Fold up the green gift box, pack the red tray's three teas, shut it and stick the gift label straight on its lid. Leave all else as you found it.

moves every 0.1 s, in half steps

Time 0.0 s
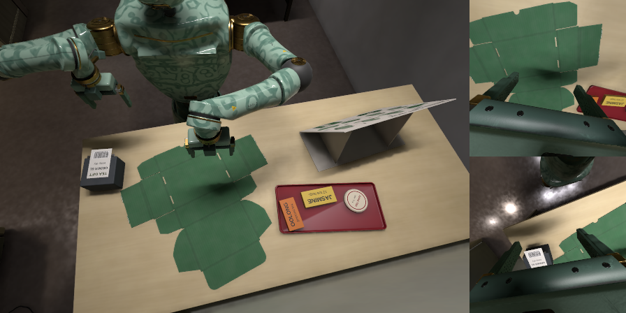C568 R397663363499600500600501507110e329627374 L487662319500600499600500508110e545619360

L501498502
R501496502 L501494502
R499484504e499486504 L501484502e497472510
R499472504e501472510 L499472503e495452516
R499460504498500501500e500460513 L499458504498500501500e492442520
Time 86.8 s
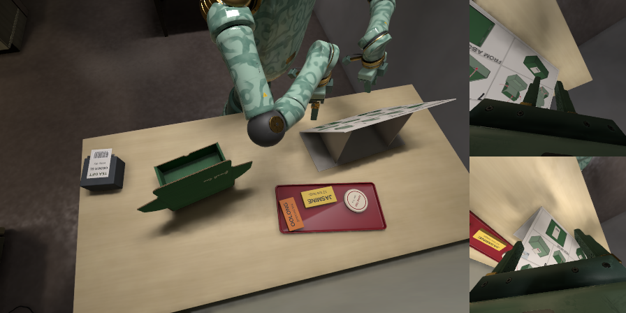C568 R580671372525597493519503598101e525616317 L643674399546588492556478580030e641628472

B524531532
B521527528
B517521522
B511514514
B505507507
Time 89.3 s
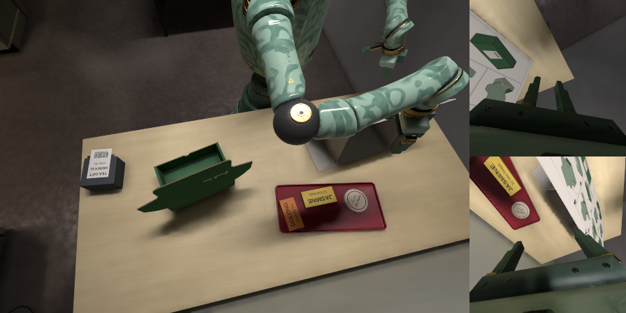C568 R617642322525597497509500600101e533596308 L663674415546588496549478585030e654628487

R515598415499502498500
R514608423
R511612433
R511616439499500498500
R510618442
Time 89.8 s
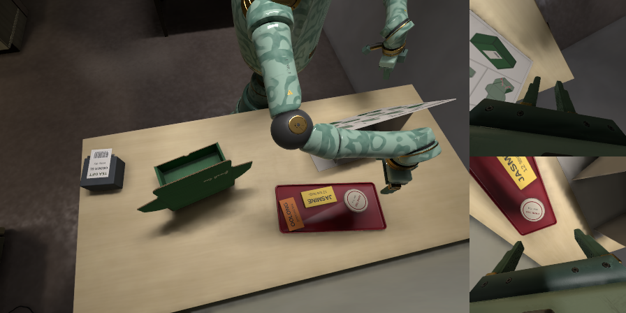C568 R620671301526597498510499600101e535609312 L663674415546588496548478585030e654628487

R510622448
R509622457
R506600475
R501576491
R500540500
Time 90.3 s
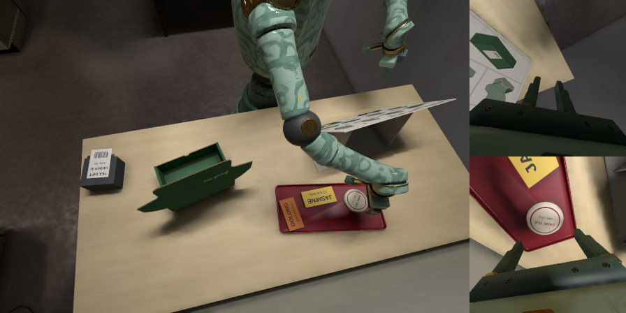C568 R621698291526597498509500600101e545621320 L663674415546588496549478585030e654628486

hold
R501502502499502498500
hold
R500500500500500500500
hold
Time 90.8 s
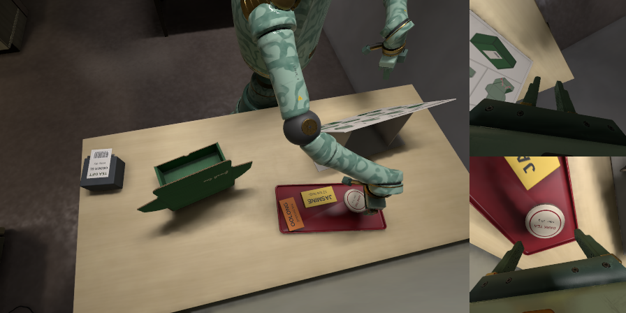C568 R621700292526596498510500600101e545622320 L663674415546588496549478585030e654628487

hold
hold
hold
R499498503
hold
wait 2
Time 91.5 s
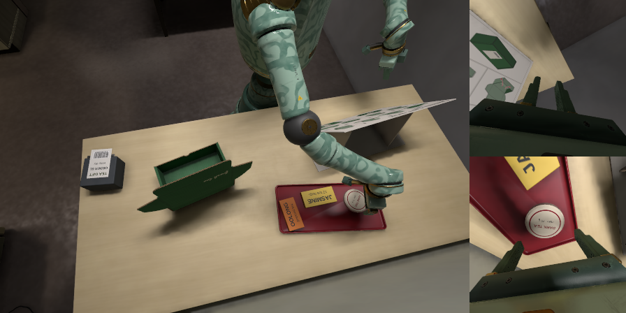C568 R621700292526596498510500600101e545622320 L663674415546588496548478585030e654628487

R494538500499500503503
R489574498497498503497
R492566501
R497536503500500500497
hold
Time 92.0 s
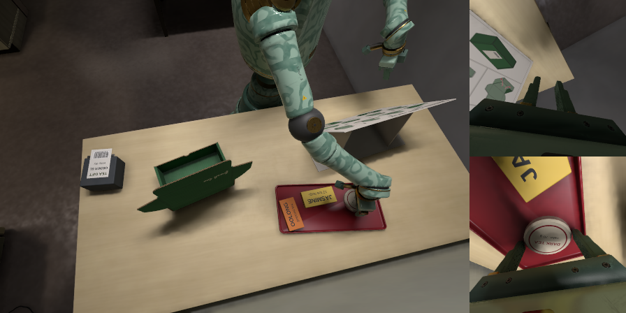C568 R620712292525597497509501600095e550626326 L663674415546589496548478585030e654628486

R499502503500500500497
R500500500
R500500500498500501497
hold
R498500501500500500497
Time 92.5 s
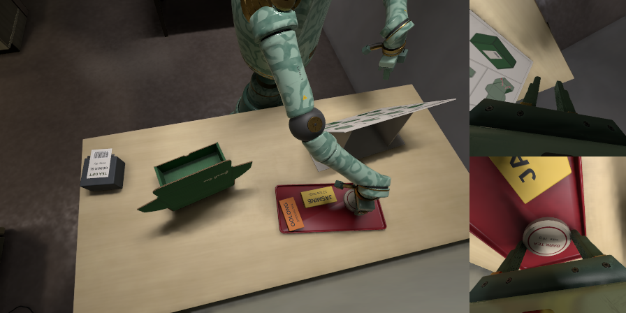C568 R620713292524597497509501600089e551626326 L663674415546588496549478585030e654628487

R498500501
R498498501
R500488500
R498472501
R492446503
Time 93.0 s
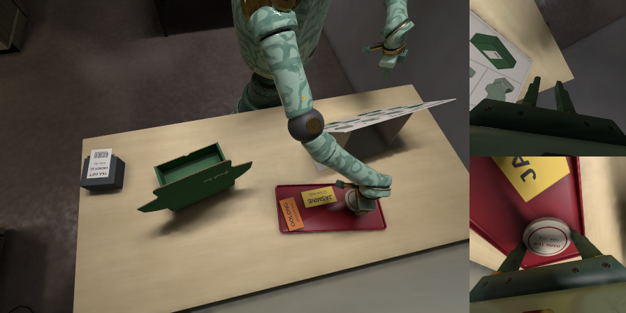C568 R620710292524597497509501600088e549626324 L663674415546589496549478585030e654628487

R482428508
R449426524
R421438535
R438464528
R477486512
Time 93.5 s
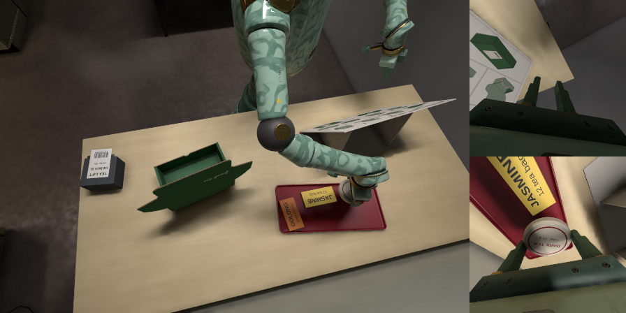C568 R607694297525597496509502600088e527619315 L662673415547588496548478585030e654628487

hold
R503500501501500502500
hold
hold
hold
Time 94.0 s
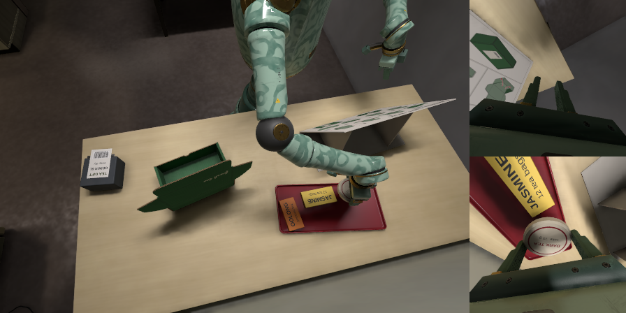C568 R607695297524597497509501600088e527619315 L662674415546588496548478585030e654628487

hold
hold
Re498522511
Re495540523
Re496546527
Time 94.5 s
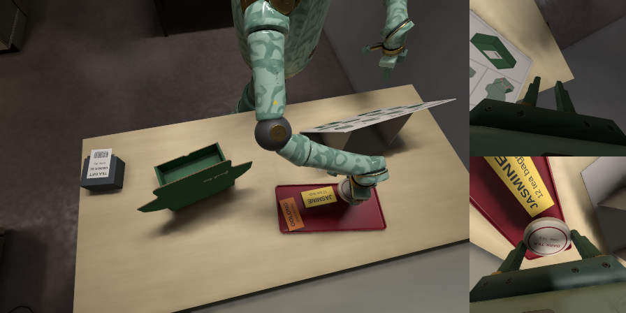C568 R607695297524597497509501600088e527623317 L663674415546588496548478585030e654628487

R500498500e501546529
R501498502500498500500e505546532
Re508546535
Re512546540
Re515546544
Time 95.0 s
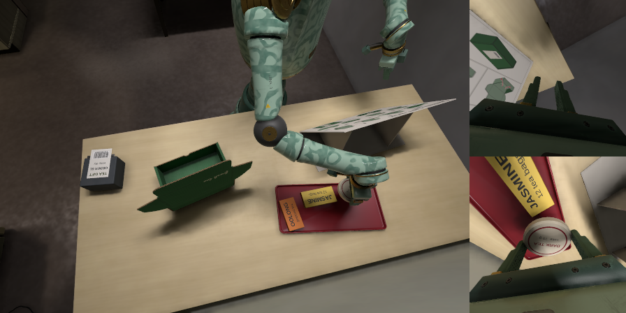C568 R607694297524597497508501600088e528636326 L663674415546588496549478585030e654628487

R500500500499500498500e520544546
Re525540549
Re532536550
Re536532549
hold
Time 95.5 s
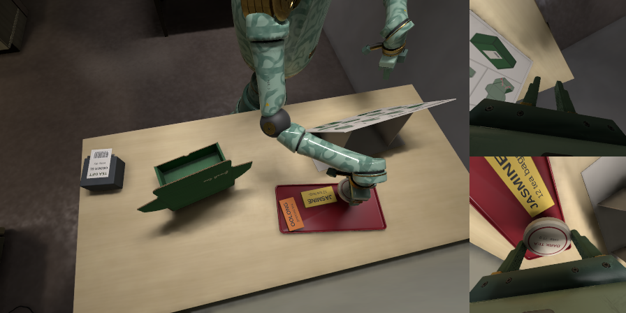C568 R607695297524597497509500600088e535646339 L663674415546588496548478585030e654628486

Re511508513
hold
hold
R493494504
R456482521
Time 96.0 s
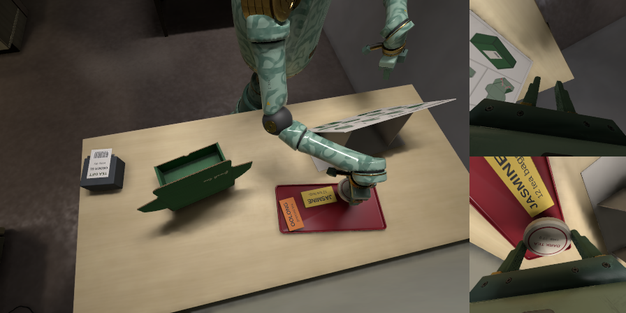C568 R607694298524597497509501600088e536647341 L663674415546589496549478585030e654628486

R414468540
R393466551
R389470553e391516533
R390476554e390506537
R388480555501500502500e387498541
